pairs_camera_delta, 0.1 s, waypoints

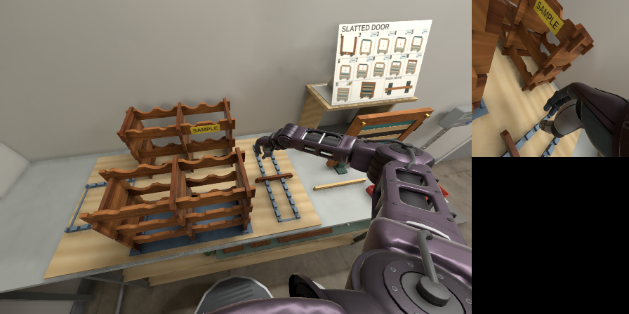R 108 -9 720, 0 65 76, -55 -64 54, 15, tips 13 25 104, 20 53 105, 5 53 105, -9 34 55, -18 33 50. Base. Head -15 49. Camera 1525, 0 -65 -76

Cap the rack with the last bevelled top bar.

position x=+24 y=+20 z=+22 rotation rx=+0.0 ry=+6.2 rz=+7.2 grip=+1 thumb thumb_x=+0 thumb_y=+0 thumb_z=+0 index index_x=+0 index_y=+0 index_z=+0 middle middle_x=+0 middle_y=+0 middle_z=+0 ring ring_x=+0 ring_y=+0 ring_z=+0 little little_x=+0 little_y=+0 little_z=+0 | base forward=+0 left=+0 turn_left=+0.0 | head pan=-0.8 tilt=+0.0
